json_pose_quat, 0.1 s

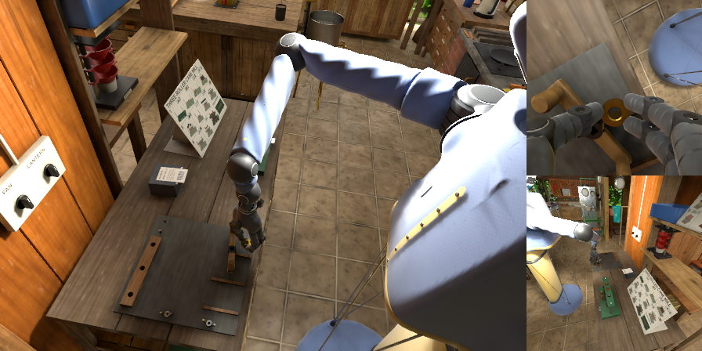R 586 -75 69, -2 2 -100, -93 37 3, 24, tips 0 -25 176, 15 21 178, -15 23 178. Base. Camera 396 560 1116, 16 -67 -73, -95 -31 7
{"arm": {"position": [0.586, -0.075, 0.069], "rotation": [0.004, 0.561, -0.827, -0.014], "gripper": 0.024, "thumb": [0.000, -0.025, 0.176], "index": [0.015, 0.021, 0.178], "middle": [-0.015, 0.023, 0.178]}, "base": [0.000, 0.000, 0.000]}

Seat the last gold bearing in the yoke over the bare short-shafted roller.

{"arm": {"position": [0.593, -0.102, 0.108], "rotation": [0.005, 0.561, -0.828, -0.015], "gripper": 0.009, "thumb": [0.000, -0.004, 0.168], "index": [0.015, 0.005, 0.172], "middle": [-0.015, 0.006, 0.172]}}
